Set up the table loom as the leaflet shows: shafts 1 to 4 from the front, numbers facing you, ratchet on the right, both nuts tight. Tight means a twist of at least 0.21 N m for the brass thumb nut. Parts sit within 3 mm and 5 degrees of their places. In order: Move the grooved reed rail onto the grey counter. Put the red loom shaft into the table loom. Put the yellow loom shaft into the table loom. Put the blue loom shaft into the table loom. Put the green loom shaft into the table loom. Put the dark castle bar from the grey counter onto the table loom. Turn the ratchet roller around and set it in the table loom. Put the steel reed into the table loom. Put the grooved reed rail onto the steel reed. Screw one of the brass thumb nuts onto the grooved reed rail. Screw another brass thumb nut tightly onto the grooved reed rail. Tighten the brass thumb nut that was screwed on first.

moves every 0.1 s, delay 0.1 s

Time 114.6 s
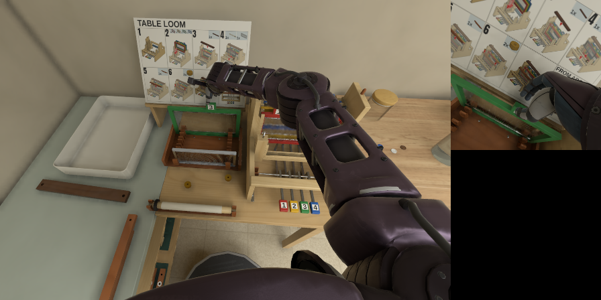C556 R482623392474597502508500600022t513522604i520556605m505557605r492534556l482533550e535559320 E490556

R499516498
hold
hold
R499499499
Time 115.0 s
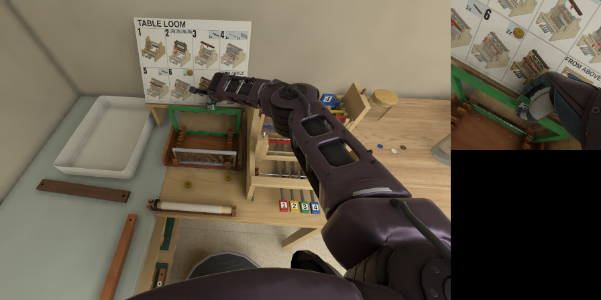C556 R482629392474597502508500600022t513522604i520556605m505557605r492534556l482533550e533564319 E490556

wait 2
Rt500505500i500496500m500495500
hold
Rm500494500
Rt500504500i500496500m500494500
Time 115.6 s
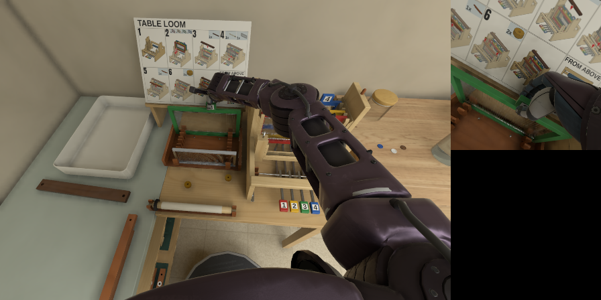C556 R482629392474597502508500600015t513526604i520553605m505553605r492534556l482533550e533564319 E490556

Rt500504500i500496500m500494500
Rt500504500m500494499
Rt500499500i500496500m500500499
Ri500496500
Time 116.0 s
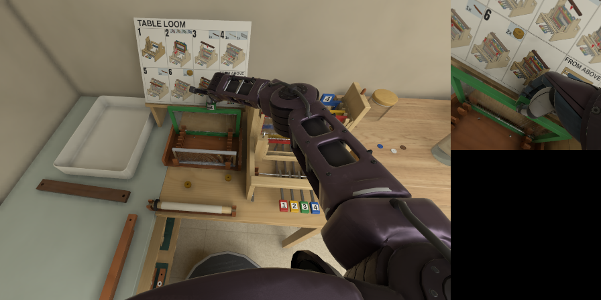C556 R482629392474597502508500600010t513527605i520549605m506549606r492534556l482533550e533564319 E490556

Rt500503499i499500500m500498499
Rt501511497i499499499m499494498r500500499
Rt501517495i499496498m499492497r500500497l501500498
Rt502519493i499493497m499491496
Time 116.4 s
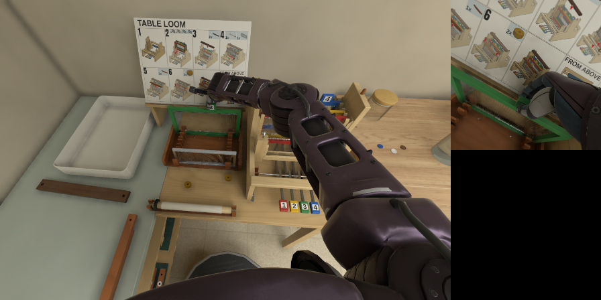C556 R482629392474597502508500600009t513528605i519549605m505549605r492534555l482533550e533564319 E490556

R500497499t502518494m500490496
R500489499i499493497r500500498l501500498
R499478499r500500498
R499467499t501517494r500500498l500500498
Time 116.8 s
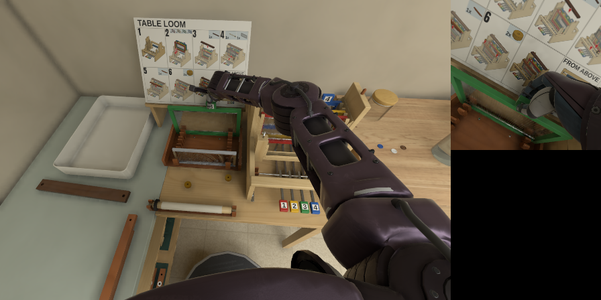C556 R483628392474597502508500600007t513529605i520548605m506548606r492534553l483533548e534563319 E490556

R500459498
R500450499m498490495r500500498l500500498e510470505
R500444499e510467503
R499441498
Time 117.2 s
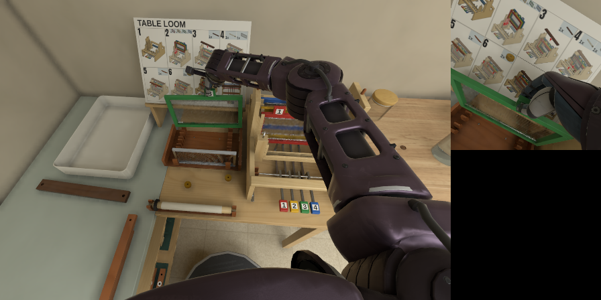C556 R482610393474597503508500600007t513529605i520548605m506548606r492534550l482533545e538554320 E490556

R499439498r500501498l500501499
R499439498
R499438499e500468497
R499440498e497468496
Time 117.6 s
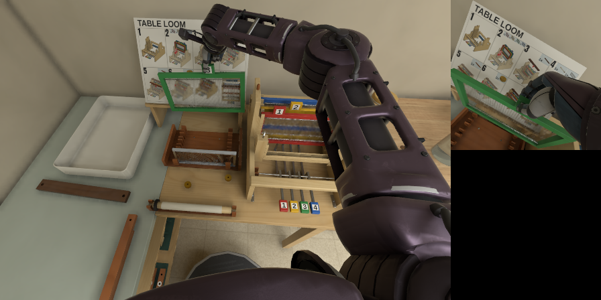C556 R483588393474597502508500600007t513528605i520548605m505548605r492534548l482534544e541542320 E490556

R499440498r499501499l500501499e493469496
R499439498
R500439498
R506442497
